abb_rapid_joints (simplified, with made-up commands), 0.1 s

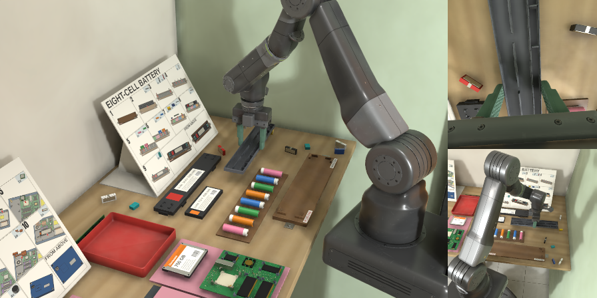R joints 7 49 84 0 47 65, 571 -130 54, 0 0 -100, -95 -31 0, 58. Torso joints 456. Base. Camera -291 1043 842, 56 -67 -49, -77 -64 -1
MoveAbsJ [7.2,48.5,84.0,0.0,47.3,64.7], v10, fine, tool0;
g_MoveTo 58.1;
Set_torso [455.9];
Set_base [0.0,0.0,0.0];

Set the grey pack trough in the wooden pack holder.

MoveAbsJ [7.1,46.4,86.6,0.0,46.9,55.4], v150, fine, tool0;
g_MoveTo 48.5;
